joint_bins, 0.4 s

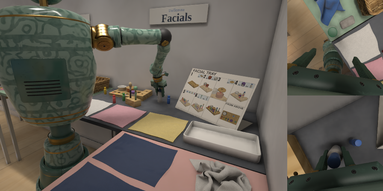R joints 49 97 -89 95 80 -44 83, 280 -647 60, 15 -25 -96, -84 -55 2, 37. L joints 96 25 -94 122 121 -104 129, 343 59 228, 0 0 -100, 0 -100 0, 110. Torso joints 376. Base. Camera -855 -193 448, 91 -26 -31, -27 -96 1

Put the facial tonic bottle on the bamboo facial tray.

129 131 130 131 130 125 128 78 128 128 128 128 128 128 128 255 128 128 128 128
